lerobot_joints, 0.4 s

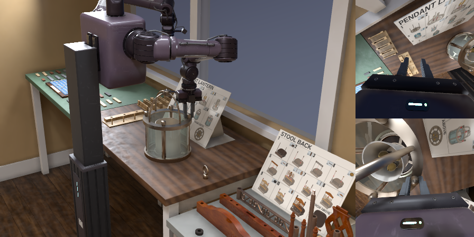R joints 88 26 -108 112 -73 -9 101, 371 -67 201, 0 0 -100, 96 -28 0, 22. L joints 128 50 -133 96 -76 22 -80, 502 326 366, 0 0 -100, -49 -87 0, 32. Torso joints 929. Base. Camera -731 -1683 990, 50 78 -38, 84 -54 0
{"right_j1.pos": 87.6, "right_j2.pos": 26.1, "right_j3.pos": -108.3, "right_j4.pos": 112.1, "right_j5.pos": -72.7, "right_j6.pos": -9.4, "right_j7.pos": 101.1, "right_grip.pos": 20, "left_j1.pos": 128.0, "left_j2.pos": 50.2, "left_j3.pos": -132.9, "left_j4.pos": 96.1, "left_j5.pos": -75.6, "left_j6.pos": 21.9, "left_j7.pos": -79.7, "left_grip.pos": 29, "t1.pos": 929.5, "forward.pos": 0.0, "left.pos": 0.0, "turn_left.pos": 0.0}

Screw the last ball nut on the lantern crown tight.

{"right_j1.pos": 86.2, "right_j2.pos": 26.0, "right_j3.pos": -106.9, "right_j4.pos": 111.4, "right_j5.pos": -73.8, "right_j6.pos": -10.0, "right_j7.pos": 148.4, "right_grip.pos": 33, "left_j1.pos": 128.0, "left_j2.pos": 50.2, "left_j3.pos": -133.0, "left_j4.pos": 96.0, "left_j5.pos": -75.5, "left_j6.pos": 21.9, "left_j7.pos": -79.7, "left_grip.pos": 29, "t1.pos": 930.0, "forward.pos": -0.1, "left.pos": 0.0, "turn_left.pos": 0.0}
